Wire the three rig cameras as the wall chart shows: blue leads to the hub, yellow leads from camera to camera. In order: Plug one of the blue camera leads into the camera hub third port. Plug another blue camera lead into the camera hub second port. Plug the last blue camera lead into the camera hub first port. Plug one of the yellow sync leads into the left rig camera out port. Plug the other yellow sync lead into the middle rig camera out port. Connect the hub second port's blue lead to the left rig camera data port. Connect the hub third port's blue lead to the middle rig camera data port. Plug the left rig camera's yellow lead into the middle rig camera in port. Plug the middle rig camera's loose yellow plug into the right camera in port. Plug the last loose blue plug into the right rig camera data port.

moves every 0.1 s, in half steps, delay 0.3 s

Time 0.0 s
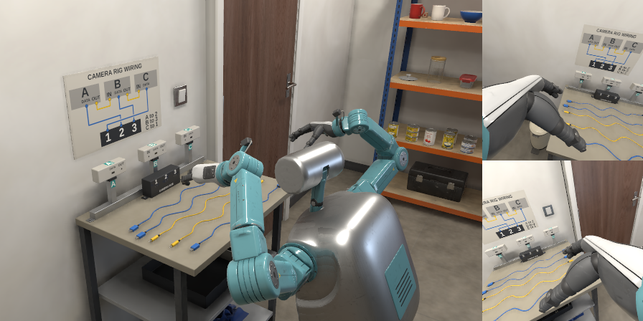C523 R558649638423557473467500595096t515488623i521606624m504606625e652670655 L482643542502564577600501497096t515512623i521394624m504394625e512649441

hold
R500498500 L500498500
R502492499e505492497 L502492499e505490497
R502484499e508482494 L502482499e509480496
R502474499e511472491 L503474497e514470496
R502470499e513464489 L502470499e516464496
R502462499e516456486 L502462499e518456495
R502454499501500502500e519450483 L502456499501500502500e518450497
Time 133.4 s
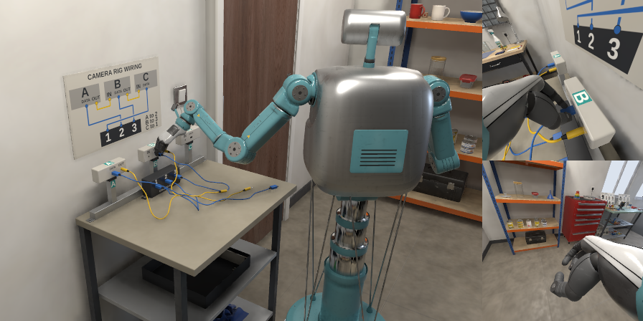C523 R699664745481582554595501532010t518530607i517565608m507544574e701670655 L423677675460588524547497588002t513465624i516440625m507455562e505659639

L495500503500498500500t501500500i500501500
L493502504500496500500t500501500i500499500
L495502505t501501500i500499500
Lt501501500i500498500
L500500500t501502500i500498500
L503500497500502500500t502507500i500494499m500501504
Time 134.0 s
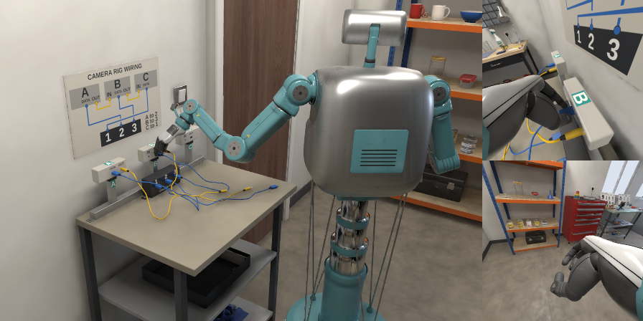C523 R699665745481582554595501532010t518530607i517565608m507544574e701670655 L423677675460588523545497589006t512467624i515438626m507455562e504658640

L505500495i500495499
L510492494t501504500i499498500m500501507e500500485
L517478490500502500500m500500506
L530462482500506500500i500501500m500500506
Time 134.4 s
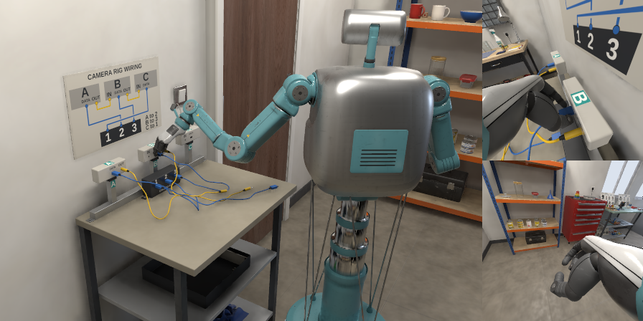C523 R699665745481582554595501532010t518530607i517565608m507544574e701670655 L423677675460588524546497589012t514471624i515434625m507456565e504658640

L548456470500512500500t501500500m500500504
L559456461500520500500
L564462456498526499500m499500502
L564466456499530498500
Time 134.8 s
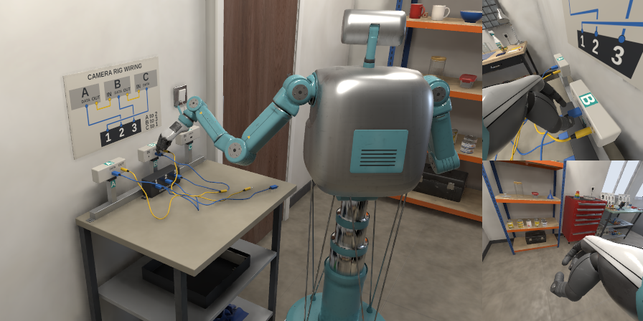C523 R699665745481582554595501532010t518530607i517565608m507544574e701670655 L428671672460588525549497587014t514474624i515433625m507457572e505659636

L564470456501532498500e542510433
L557476462500530500500
L544484471500522500500
L525490484499512498500
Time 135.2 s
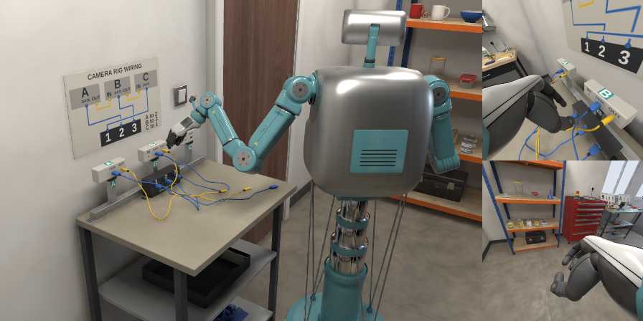C523 R699664745481582554595501532010t518530607i517565608m507544574e701670655 L441663664466588532564497577014t515474624i515433625m506457574e512662624

L510496494
hold
L500500500500500500500
hold
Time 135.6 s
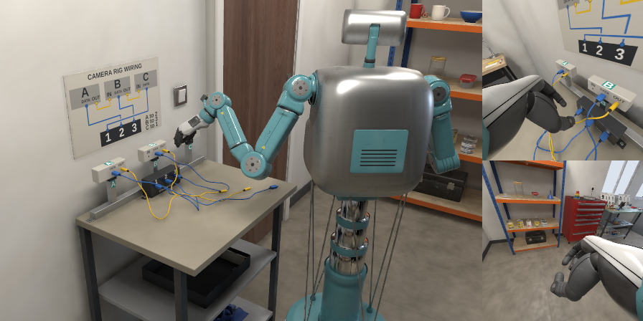C523 R699665745481582554595501532010t518530607i517565608m507544574e701670655 L449660659471589536574497567014t515474624i515433625m506457574e519663615

hold
Lt500504501i500494501
Lt500515502i499482502
Lt500527501i500472500
Lt500530499i500473498
Lt500524497i501480497
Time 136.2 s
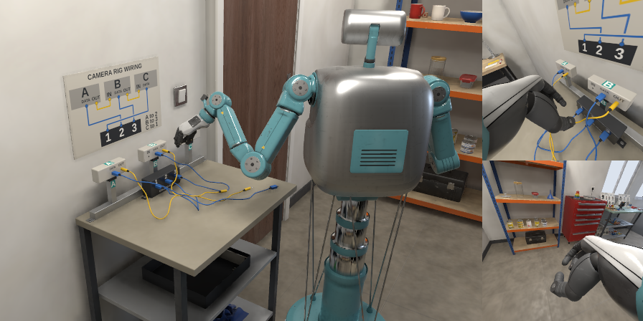C523 R699665745481582554595501532010t518530607i517565608m507544574e701670655 L449660659471589536574497567019t515476625i515429626m506457574e519663615

hold
hold
hold
L504506499502508501500t500498501i499504501
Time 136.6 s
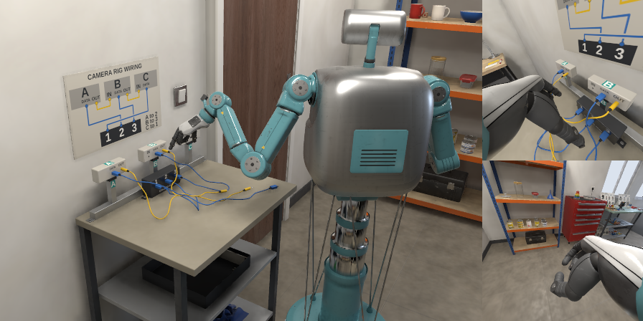C523 R699665745481582554595501532010t518530607i517565608m507544574e701670655 L449660659471589536574497567068t515509624i515396624m506457574e519663615

L512514501502518501500t500492501i499509501
L520522502504528501500t500488501i500512500
L527528501504534501500t500487501i500507499
L529530502504538501500i500504497e555502453
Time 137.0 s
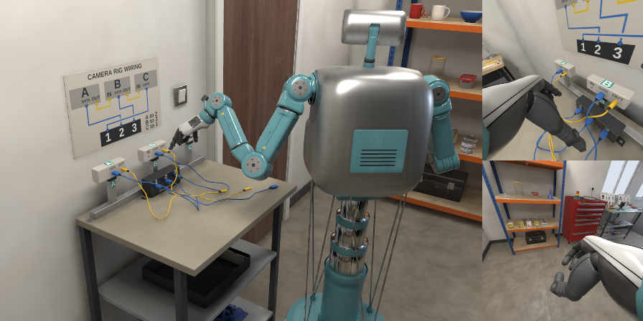C523 R699665745481582554595501532010t518530607i517565608m507544574e701670655 L450661659472588537577497564068t515511623i515400626m506457574e519663614

L528530504504540501500i500506489e553496453
L526530503506540502500t500499497i501511482e552492456
L526530503506538502500t500495493i501510485
L529530502506538502500t500490485i501509492
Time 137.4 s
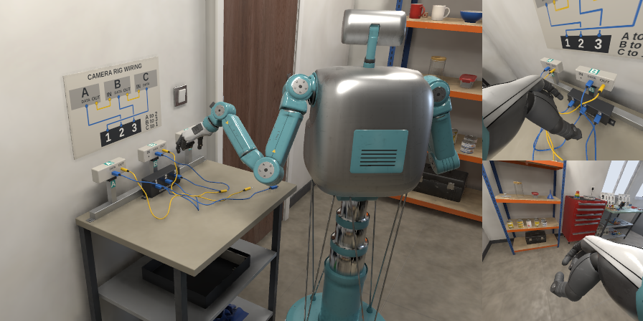C523 R699665745481582554595501532010t518530607i517565608m507544574e701670655 L456667660482587545590496543047t515496626i515412624m506457574e529665607

L528530504504540501500t500490484i501510499
L526532503504540501500t501490488i501510500
L524532505504538501500t501490495i500505500
L524534503506538500500t501490499i500503500
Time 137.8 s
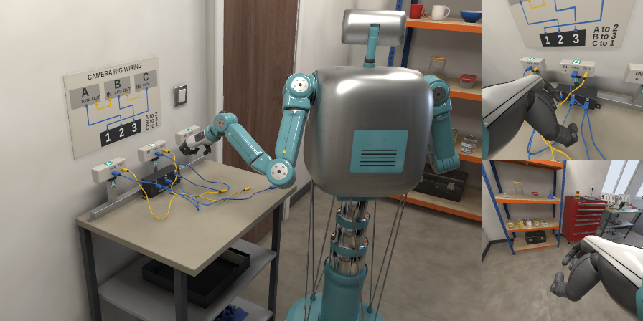C523 R699665745481582554595501532010t518530607i517565608m507544574e701670655 L462673661495586551599496516031t516488614i516426607m506457574e539663598

L524534503506540500500t500498500i500502499
L522534502504540501500t500497498i501508497m501500498
L522534504504538501500t500501500i500501500m501500500
L520536504504538501500t501497500
